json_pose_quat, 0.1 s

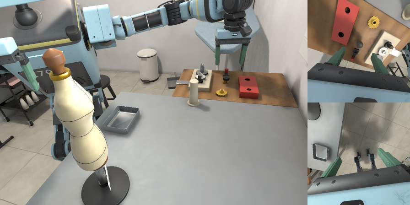R 499 5 192, 0 0 -100, 0 -100 0, 110. L 377 699 93, -1 0 -100, -35 -94 1, 78. Base. Camera 1003 283 410, -82 14 -56, 23 97 -10
{"right": {"position": [0.499, 0.005, 0.192], "rotation": [0.000, 1.000, 0.000, 0.000], "gripper": 0.110}, "left": {"position": [0.377, 0.699, 0.093], "rotation": [0.002, 0.984, -0.177, -0.004], "gripper": 0.078}, "base": [0.000, 0.000, 0.000]}

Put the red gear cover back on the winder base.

{"base": [-0.002, 0.003, -0.006]}
